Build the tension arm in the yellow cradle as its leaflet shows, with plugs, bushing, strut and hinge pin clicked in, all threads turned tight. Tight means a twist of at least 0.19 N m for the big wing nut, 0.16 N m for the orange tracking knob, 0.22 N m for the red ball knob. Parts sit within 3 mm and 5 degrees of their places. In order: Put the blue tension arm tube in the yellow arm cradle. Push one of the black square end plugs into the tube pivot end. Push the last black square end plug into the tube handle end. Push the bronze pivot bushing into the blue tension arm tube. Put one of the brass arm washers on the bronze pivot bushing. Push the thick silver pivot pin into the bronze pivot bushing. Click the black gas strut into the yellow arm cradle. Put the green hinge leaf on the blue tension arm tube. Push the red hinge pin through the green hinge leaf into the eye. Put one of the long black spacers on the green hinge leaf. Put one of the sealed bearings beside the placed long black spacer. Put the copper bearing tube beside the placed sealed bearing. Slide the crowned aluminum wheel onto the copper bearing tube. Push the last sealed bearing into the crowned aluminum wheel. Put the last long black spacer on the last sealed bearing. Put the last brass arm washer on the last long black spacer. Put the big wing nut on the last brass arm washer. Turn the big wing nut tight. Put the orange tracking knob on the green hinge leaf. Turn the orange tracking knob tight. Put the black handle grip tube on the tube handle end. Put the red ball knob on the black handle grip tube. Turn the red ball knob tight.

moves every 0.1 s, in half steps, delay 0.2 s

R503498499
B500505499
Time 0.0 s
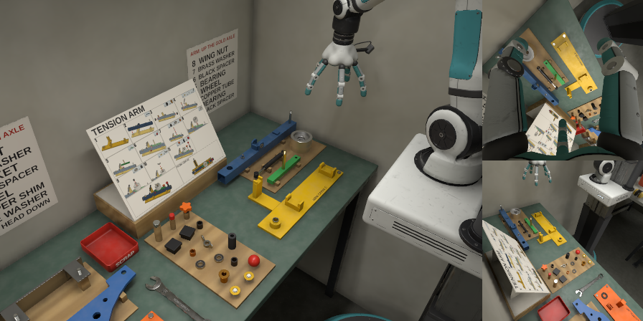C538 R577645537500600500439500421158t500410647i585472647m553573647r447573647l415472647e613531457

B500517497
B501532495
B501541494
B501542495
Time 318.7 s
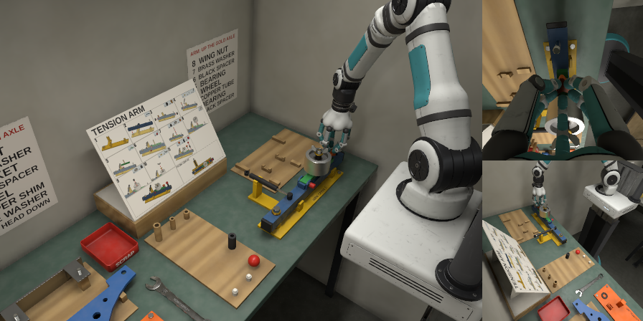C538 R583702536495600495488494401019t500483647i516495647m510515647r490514646l483494647e599560476

R500512496497542497500i501500500
R498512495495580496500
R500512496495598496500
R500510494493604495500i503501501
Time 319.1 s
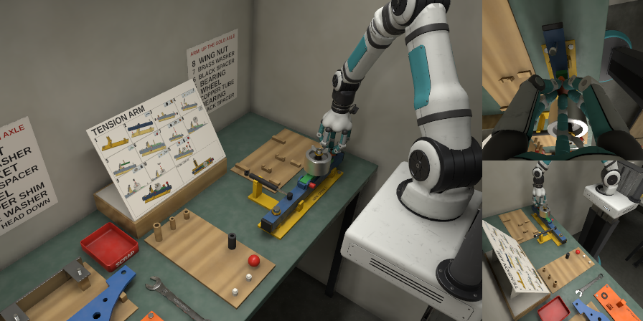C538 R583703536496600495474494404019t500483647i514494646m510514647r490514646l483496646e598561477

R502510494493604495500
R502510494493604495500i503501502l500497501
R500510494493606495500i503501502
R500510494493606495500l499496502
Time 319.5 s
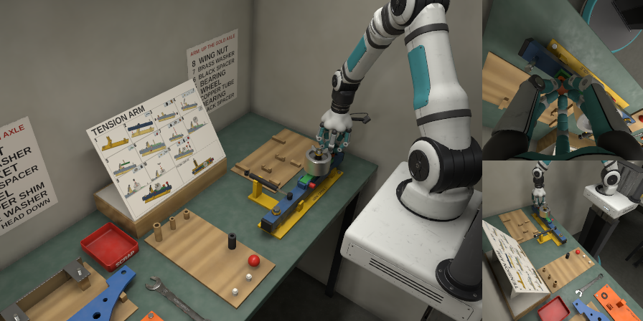C538 R583703536496600496414494449019t500483647i515494646m510514647r490514646l484497646e598561477

R500510494493604495500l499496502
R500510494493604497500i503502501l499496502
R500510494493604497500i503502501l498496502
R499510491493606495500t500501499r499501501
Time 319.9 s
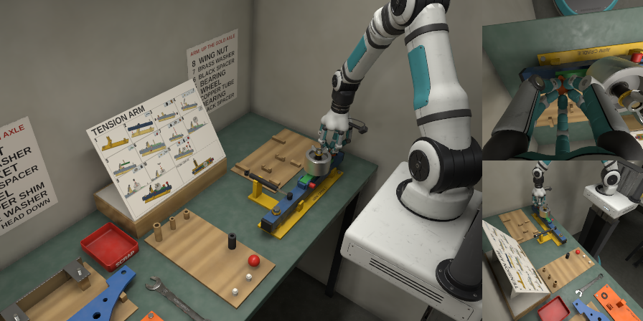C538 R583703536496600496403497525019t500482647i516494647m510514647r490513646l485496646e598561477

R499510493493606495500r499501502l497496503
R499510493493604495500
R499510493493604495500t500502499i500499500r499502502l497495503
R499510491493606497500i499499499m501500500
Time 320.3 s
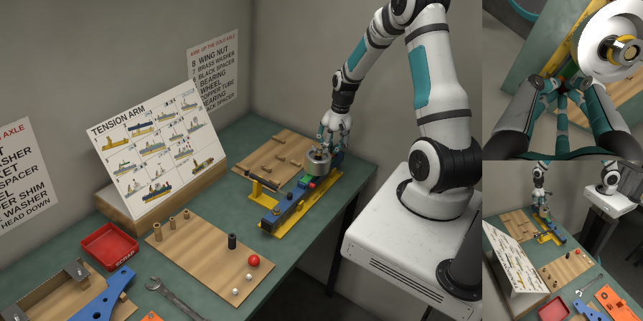C538 R583703536496600496450502587019t500481647i518496647m510514646r490513646l484495646e598561477

R501510492493606497500i498499499
R501510492493604497500
R499510493493604497500r498503502
R499510493493606495500m500501501l497495502
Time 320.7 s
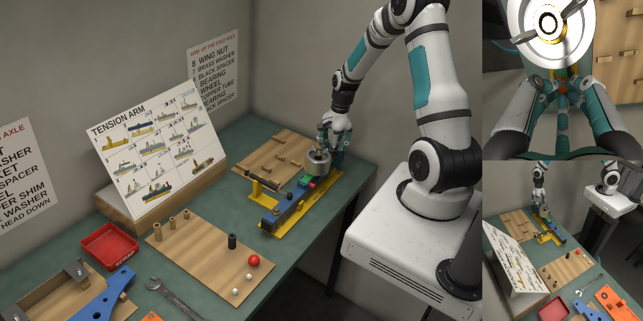C538 R583703536496600496527505596017t500483646i517495647m510514646r491513646l484495647e598561477

R499510491493606495500
R499510491493604495500r497502502
R501510492493604497500r496502502l497498501
R501510492494604498500
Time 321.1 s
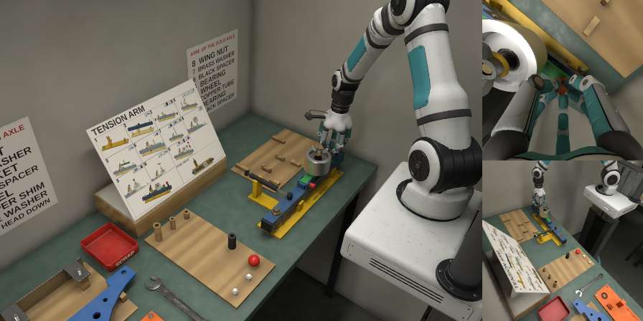C538 R583703536496600495588506548018t500483646i517495646m511513646r492514646l484493647e598561477

R499510491495606496500m500502501l498500500
R499510493493606495500r495501502
R500510494493604495500l499501501
R501510492493602495500i502502501m499504502r494501502l499501500
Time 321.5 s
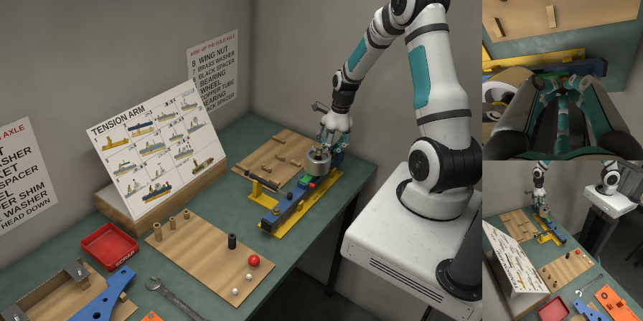C538 R583703536496600496596503471017t500483646i515494646m511512646r492515647l482492648e598561477

R501508492493598495500i503502502m500505502l502502499
R501508492496568498500i504502502
Ri505503503m500506503r495502502l503501499
R503508493497506501500i506503503m500506503l504501498
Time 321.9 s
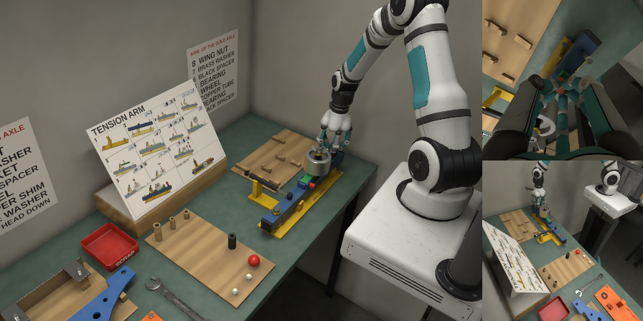C538 R583703536496600495549498413017t500483646i514493645m510511645r490513647l481493648e598561477

Rt500500501m501507503
Ri507503503l505501498
R501508492t500499500i509503503m502508503r496503501l505501497
R501498492t500495500i513501503m504512503r494506501l501500497
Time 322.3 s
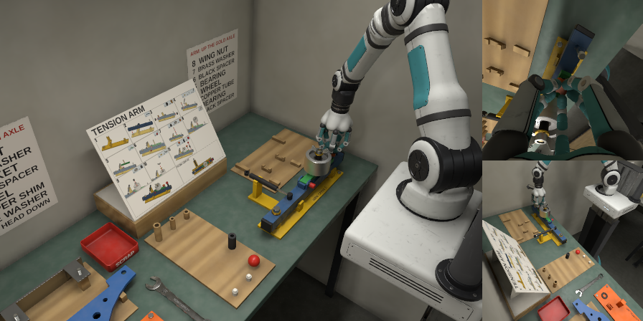C538 R583703536495600495539497408018t500483647i513494645m509512646r489514647l481494648e598561477

R503486493t500491500i518500503m507516503r492510501l497499498
R504478495t500491500i519497502m509516501r496508499l491497500
R502474496500500500500i507496500m505504499r500504499
R501482498500490500500i498497499m501497498r502501499l495498501
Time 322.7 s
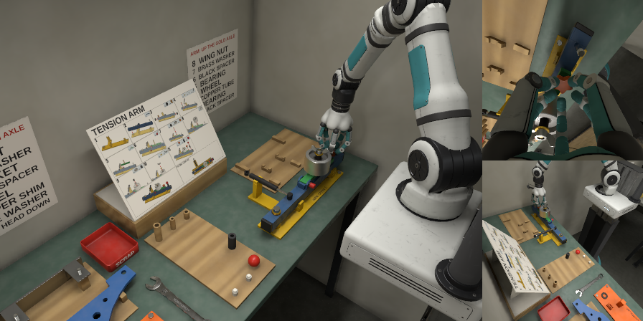C538 R583701536495600494538497408037t500476647i527495648m514524649r482521648l481494645e598560476

R500492500498476504500i494498499m499494499
R502498501496460505500i495500499r501499500
R503498503495446507500
R501498503494434510500
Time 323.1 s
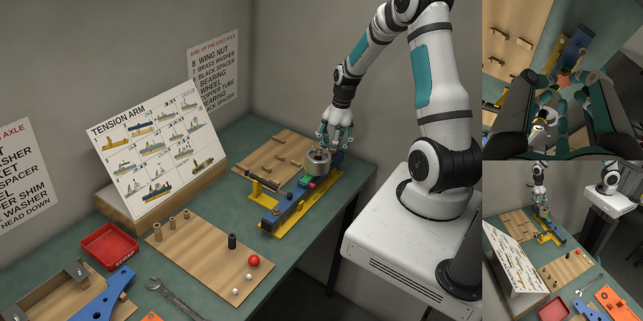C538 R583698535494600493550497413041t500473647i528491647m517524647r484523647l475491646e599559474

R501498503495426511500
R504500502495422513500
R503500503494422515500
R501502503494422515500
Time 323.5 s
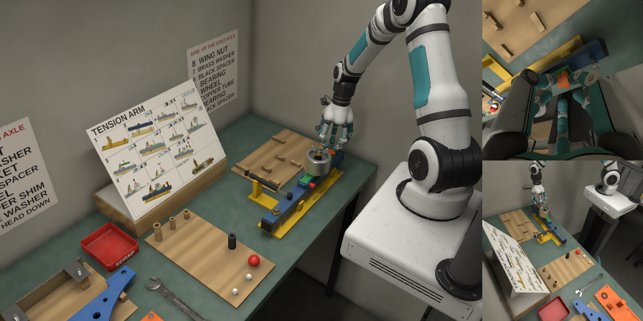C538 R583698536493599485587499450039t500473647i526492647m516522647r484522647l474491646e599561477

R501502503496422516500
R501502503495426517500
R502504501495434517500
R502504501496446514500
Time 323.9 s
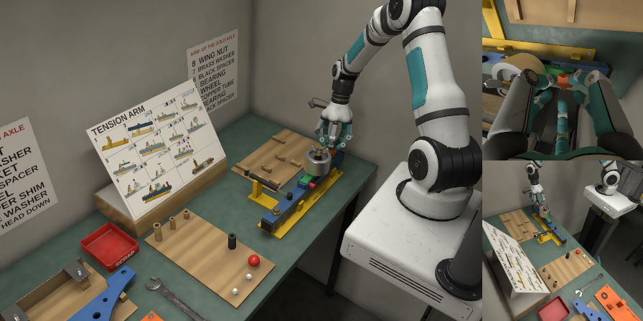C538 R583699537493597477599509508039t500473647i526492647m516522647r484522647l474491646e599565481

R500502500496456509500
R500500500497468507500
R501500498498480506500
R501500498498490504500
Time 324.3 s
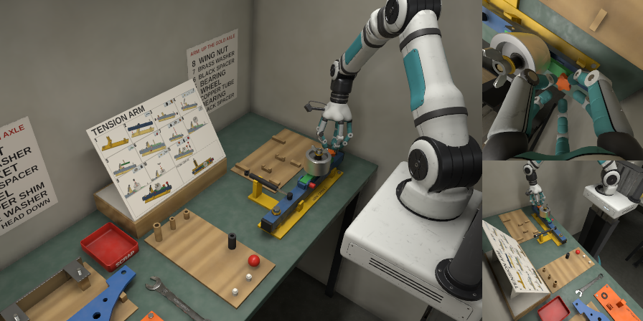C538 R583700538494595471588519544039t500473647i526492647m516522647r484522647l474491646e599568484

hold
R501498498
hold
hold
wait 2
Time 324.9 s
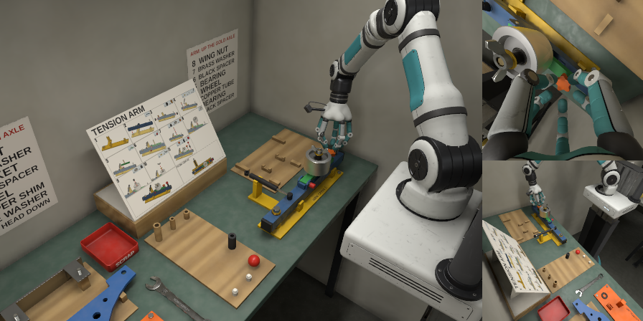C538 R583700538494595469584522550039t500473647i526492647m516522647r484522647l474491646e599569485

R502502496504492506500
R503508497506486511500
R503516493503490508500
R500524489
R498524490
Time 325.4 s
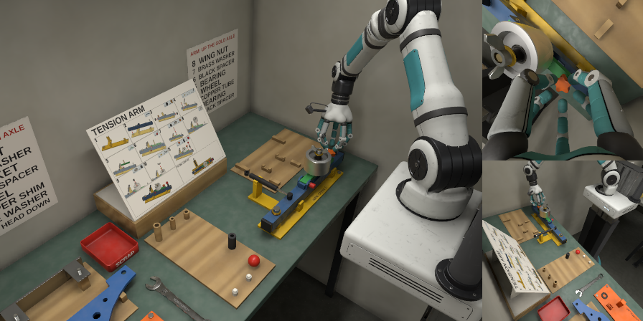C538 R583701538491595471580524556039t500473647i526492647m516522647r484522647l474491646e600569485

R499518493
R500508494
hold
R501498498
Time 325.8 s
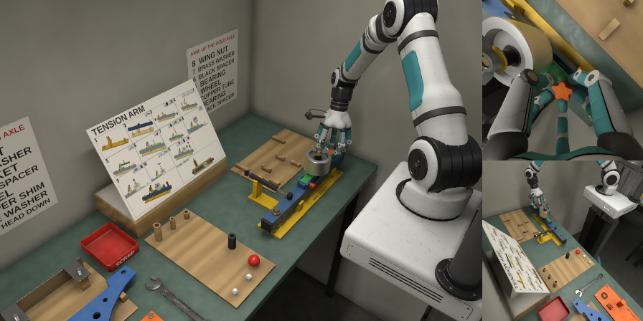C538 R583706536491595471579525556039t500473647i526492647m516522647r484522647l474491646e599571486

hold
Rt500502500i497501500m499498500r501498500l501501501
Rt500505500i494502500m497495500r503495500l504502501
Rt500505500m497495500l505502500
Rt500505500i494502500m498497500r504495500l506502500
Rt500504498i494502497m496495497r504495497l506502497
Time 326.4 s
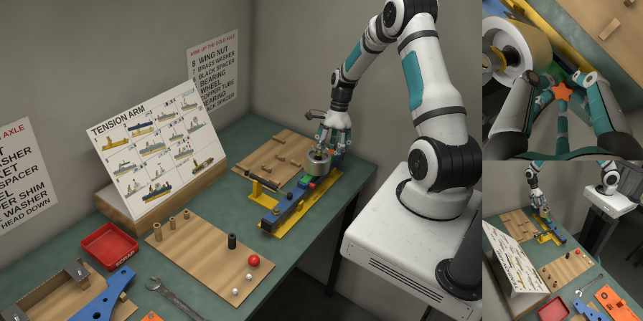C538 R583706536491595471579525556034t500476647i523493647m515520647r485520647l476492647e599571487

Rt500512493i483505490m489485490r511486490l517505490
Rt500519489i474508482m483477483r516478483l526508483
Rt500515492i478507487m486481487r513482487l521507487
Rm487482488r513483488l521507488
Ri479507488
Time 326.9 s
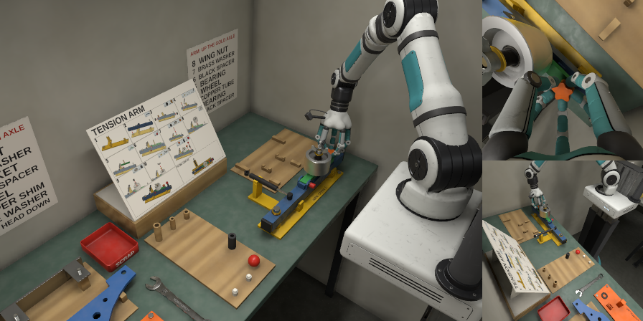C538 R583707536491595471579524556029t500477646i521493647m514519646r487518646l478493647e599571487

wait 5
R501498498499512502500
R501498498499528502500
R501496498500544500500t500516492i478508487m486481487r513481487l522506487
R501496498500556500500t500518490i475509484m484479485r514479485l525507485
R501498498500554500500t500520489i473511482m481478483r515476483l527507483
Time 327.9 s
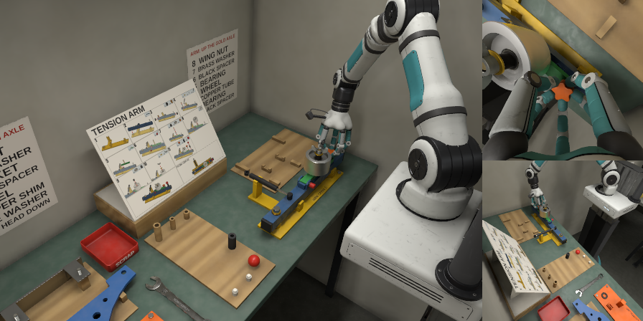C538 R583707536488595472584525548030t500477646i521493647m514518646r487518646l478494647e600571486

R501498498499546502500t500521488i472512480m480477481r515475482l528506482
R501496498499536502500i472513480r514475482l528505482
R501496498500526500500m479478481
R500496500500514500500
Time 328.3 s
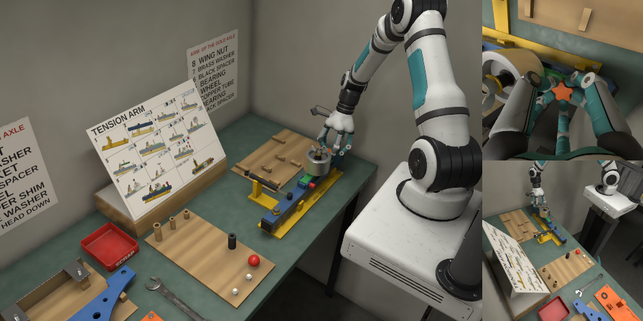C538 R583707536478595479596525513029t500478646i521492647m516517646r489519646l479495646e603568485

Ri472515480m477479482r511474483l528503483
hold
Ri473516480m476480482l528501483
hold
Ri473517480r510473483l529500483
Rt500516491i478513486m481485487r508479488l522500488
Rt500506498i492505497m493495497r503492497l508500497
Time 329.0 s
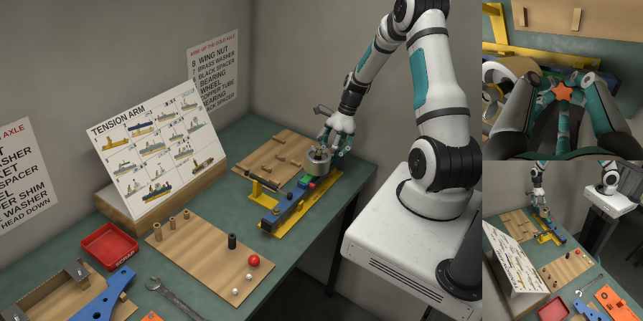C538 R583707536477595481597524502029t500477646i521491647m517517646r490519646l479495646e604567484

Rt500499500i500500499m500500501r500501500l500501500
Ri500500499m500501500l499500500
Ri500500499m500500499r500500499
Rt500500499i501500500m500500499r500500499l500499499
Rt500497499i503499500m501502499r499501499l499498499
Rt500496500i504499500m502503500r498502500l498498499
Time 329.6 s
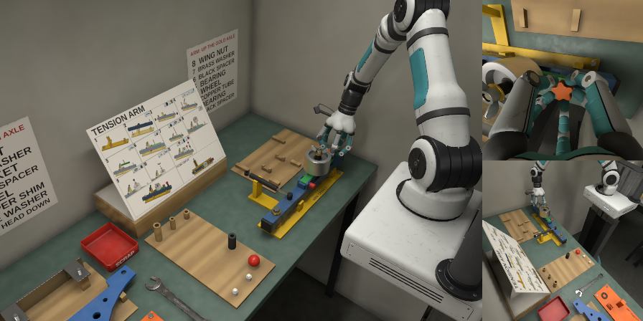C538 R583706536476595481597525501034t500475647i522490647m518518647r489522646l476496647e604567484

Rt500497500i503499500r498502500l498498499
R502496496t500499500r499501500
R502482496t500497500i505500500m501504500r496502500l496497501
R500462496m500504500r496502501
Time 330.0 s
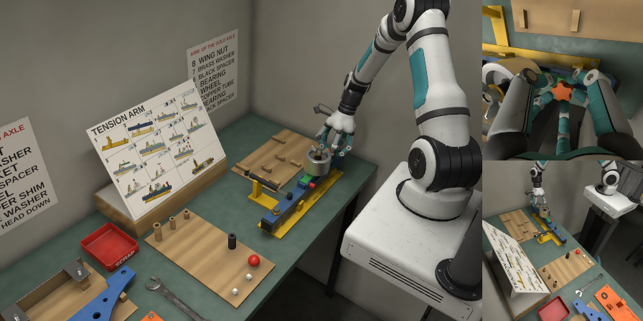C538 R582706536476595481597525501040t500472646i526489647m520521647r487524646l474494646e604567484

R493440491i503501500m499503500r496502501
R485424483502496501500m499502500
R474418469504490500500r498500500l499499500
R461418458505486498500
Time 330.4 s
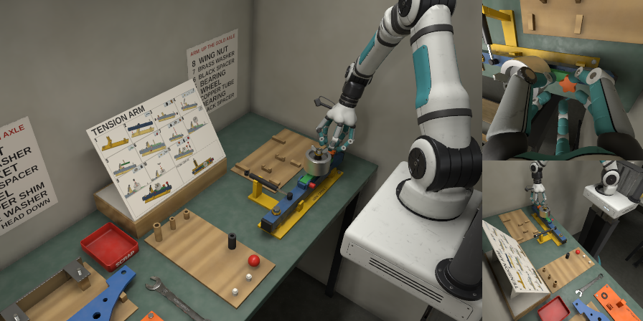C538 R581697535476595482597525502046t500469646i530490647m519524647r483525647l471491646e604563480

R451430447507482499500
R442446437507478499500
R435468432507478499500
R432488430509476499500
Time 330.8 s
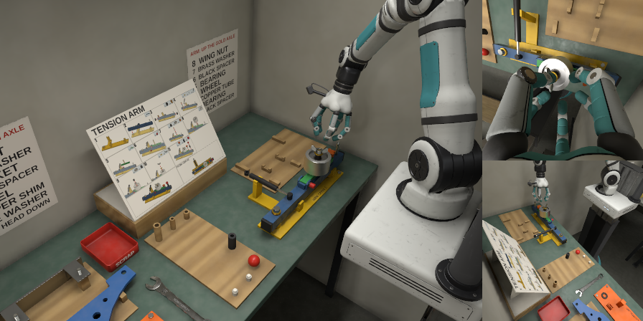C538 R572681525479597484596523514047t500469646i530490647m519525647r482525647l470491646e601552464

R433506428509476499500
R433518428507476499500
R434528431507476499500
R435534432507476499500
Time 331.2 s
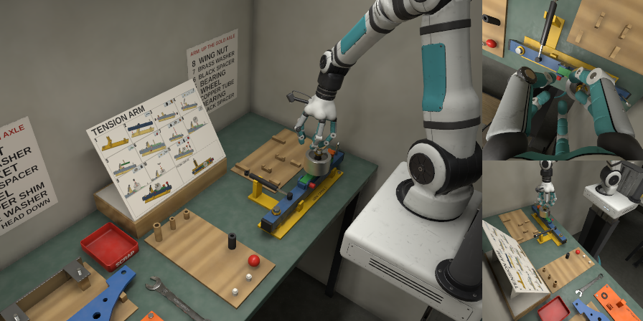C538 R557679510483598487592520533047t500469646i530490647m519525647r482525647l470491646e596546453

R435536432507476499500
R435536433507476499500
R435536432505476498500
R435536432505476498500
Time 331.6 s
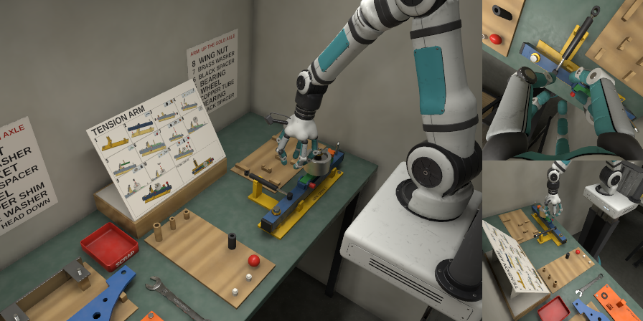C538 R542687495488599491585515551047t500469646i530490647m519525647r481525647l470491646e589546449

R435536432505476498500
R437536432505476498500
R437534434505476498500
R437534434505476498500
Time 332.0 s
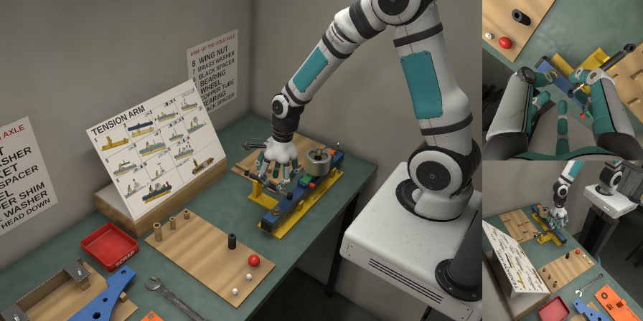C538 R527696480492599493574510567047t500469646i530490647m519525647r481525647l470491646e578549447

R435536432505478498500
R437536432505478498500
R440532436503478497500
R446530443503478497500
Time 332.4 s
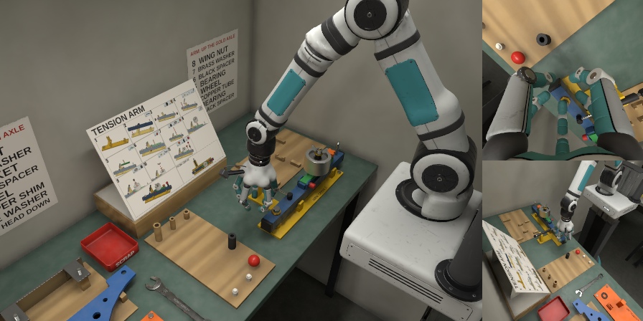C538 R512704465496600497561505579047t500469646i530490647m519525647r481525647l470491646e565555443

R457526454503482497500
R465522464503488499500
R478514475502492501500
R487510484500494500500
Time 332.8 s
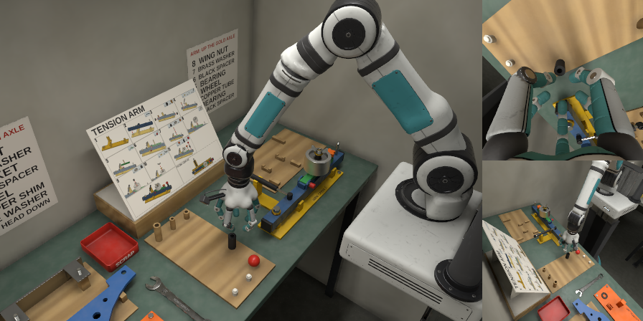C538 R500711453500600500549500587047t500469646i530490647m519525647r481525647l470491646e553561438

hold
R501500498
hold
hold
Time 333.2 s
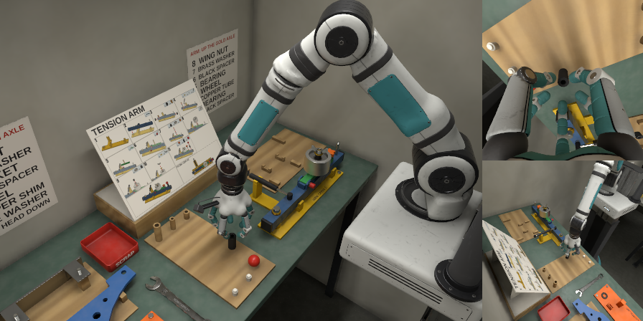C538 R497713451500600500545500589047t500469646i530490647m519525647r481525647l470491646e550564436

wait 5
R505498504
hold
hold
hold
R502512501t500503500i496502499m498498500r502497500l503501500
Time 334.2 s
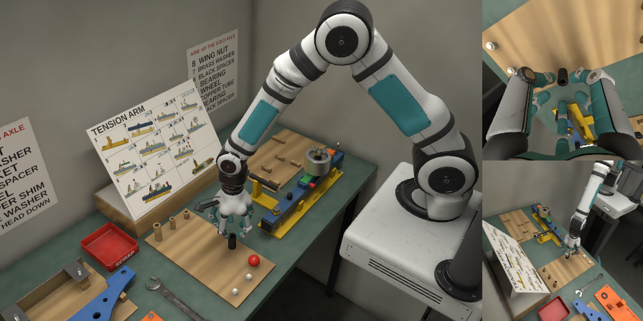C538 R498713451500600500545500589047t500469646i530490647m519525647r481525647l470491646e550564436

R504526502t500504500i495502499m497496500r503496500l505501500
R504536502t500504500i495502500m497496500
R502538501t500504500i496502500m497496500r503496500l505501500
R504530502t500504500i496501500m497496500r503496500l505502500
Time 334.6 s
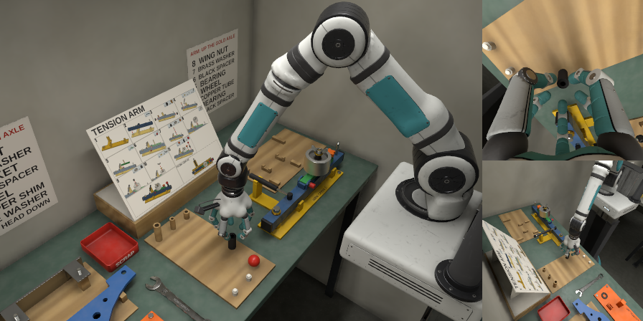C538 R498716451500600500545500589042t500471646i527491646m518524647r483523647l472491647e548566437

R504518502t500504500i495502500m497496500r503496500l505502500
R502508501t500504500i495501500m497496500r503496500l505502500
Rt500504500i495501500m497496500r503496500l505502500
Rt500504500i495502500m497496500r503496500l505502500
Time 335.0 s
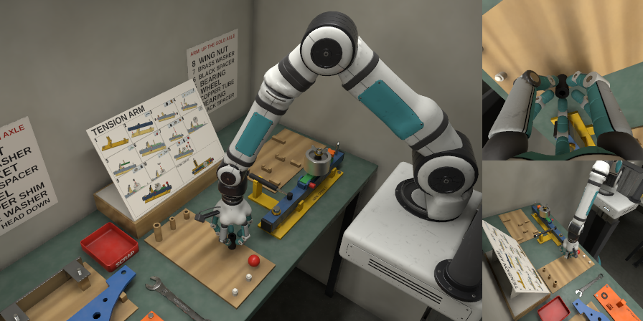C538 R498723451500600500545500589031t500476646i522493647m514519647r486519647l478493647e544571438

Rt500504500i495502500m496496500r503496500l505502500
Rt500504501i495502500m496496500r503496500l503501500
Rt500501500i498501499m499498499r501498499l503500499
R504498500t500506496i490503494m494492494r506491494l511503494
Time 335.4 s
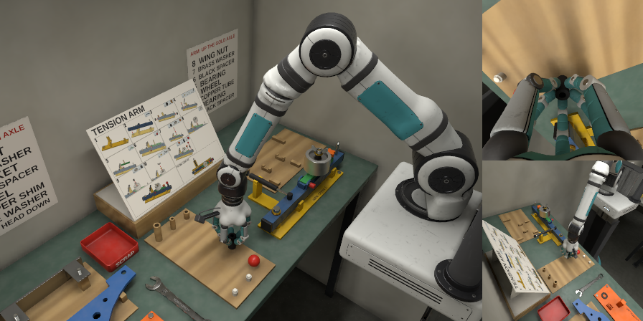C538 R498724451500600500546500589021t500481647i517494647m511515647r489515647l482495647e544571438

Rt500512492i482506488m489485488r511485488l519506488
Rt500516490i477507484m487481485r514481485l524508484
Ri478507486m488482487r514482486l523508485
Rt500514492
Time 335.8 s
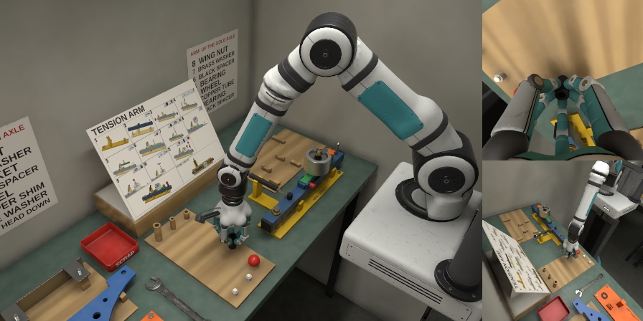C538 R498724451500600500545500589018t500482646i516495647m509513646r490513646l484495647e544571438

hold
R502496501i478506486
R505482504
R511466509
R531456528
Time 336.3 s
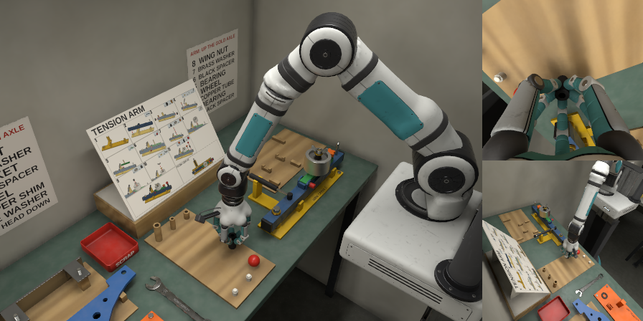C538 R498724451500600500546500589017t500483646i516495646m509513646r490513646l484495647e544571438

R551450550
R561446561
R564444564
R565444567
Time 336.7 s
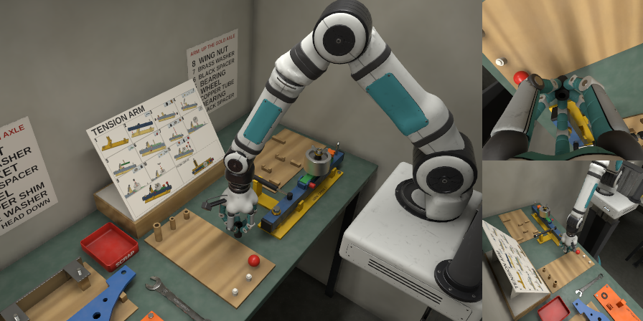C538 R504715457500600500546500589017t500483646i516495646m509513646r490513646l484495647e552564440

R567446567
R569450568
R569450568
R568450570
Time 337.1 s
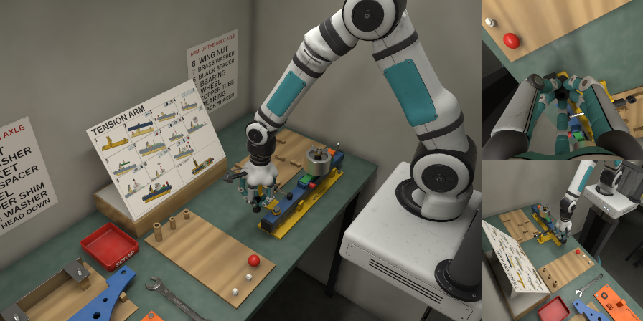C538 R518703472499600500546501589017t500483646i516495646m509513646r490513646l484495647e566554444

R570452571
R571452569
R568452570
R568452570503500499500
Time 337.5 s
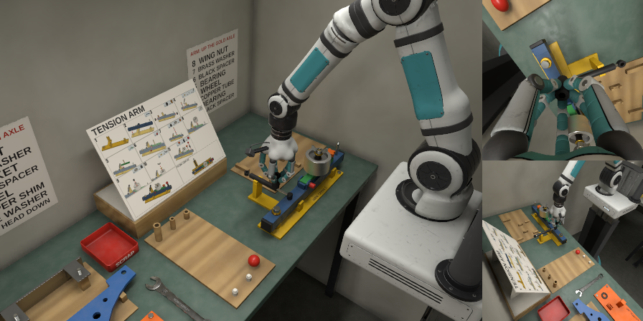C538 R533692487499600499546501589017t500483646i516495646m509513646r490513646l484495647e579548446

R568452570
R569450568
R568450570
R570452571
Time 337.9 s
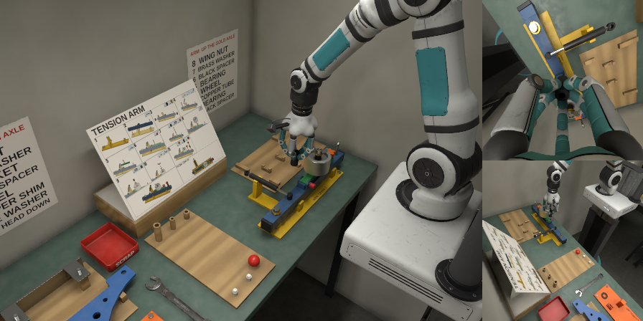C538 R548682503499600500546500589017t500483646i516495646m509513646r490513646l484495647e590545446

R570460571
R570488571
R571518573
R571534573
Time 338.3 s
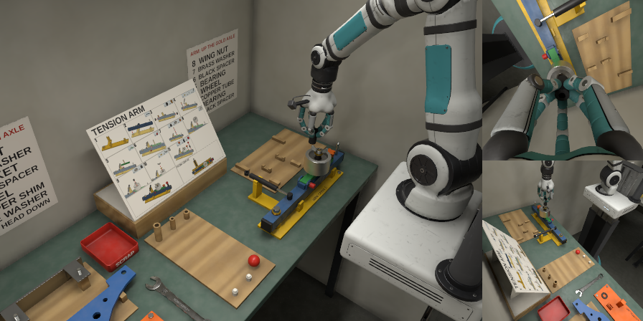C538 R563672518499600500545500589017t500483646i516495646m509513646r490513646l484495647e597544447

R569538573
R567536567
R564534564m489483488r514483487l523509485
R554528553
